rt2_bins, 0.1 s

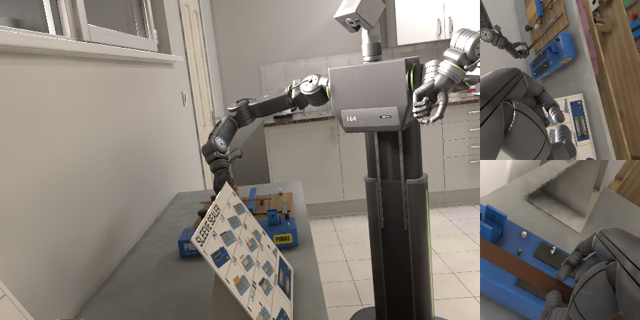R 466 -348 132, -15 22 -96, 86 52 -2, 6, tips 15 25 91, 15 51 92, 6 37 56, -9 35 50, -18 34 45. L 474 268 367, 57 -2 -82, 33 92 21, 0, tips 15 -31 90, 16 -48 92, 5 -37 63, -9 -34 56, -18 -33 50. Base. Camera 1606 531 535, -79 -58 -18, -57 81 -13

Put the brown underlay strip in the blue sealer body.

0 142 126 124 128 129 129 255 128 128 128 128 128 128 128 128 129 128 128 128 128 128 128 128 128 128 128 128 128 253 128 128 128 128 128 128 128 128 128 128 128 128 128 128 128 128 128 128
